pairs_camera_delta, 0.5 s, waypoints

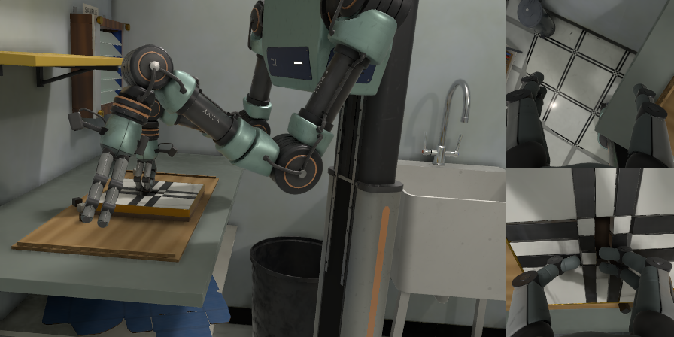R -298 60 1308, -6 97 22, -5 22 -97, 25, tips 0 -22 130, 12 20 131, -12 20 131. L -248 60 723, -34 94 -6, -37 -7 92, 126, tips 0 75 145, 12 -74 147, -12 -74 147. Base. Camera 410, 6 -97 -22

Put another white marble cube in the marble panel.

R: position x=-16 y=-28 z=+45 rotation rx=+0.5 ry=-6.3 rz=-1.5 grip=+1 thumb thumb_x=+0 thumb_y=+0 thumb_z=+0 index index_x=+0 index_y=+0 index_z=+0 middle middle_x=+0 middle_y=+0 middle_z=-1 | L: position x=+0 y=+0 z=+0 | base forward=+0 left=+0 turn_left=+0.0
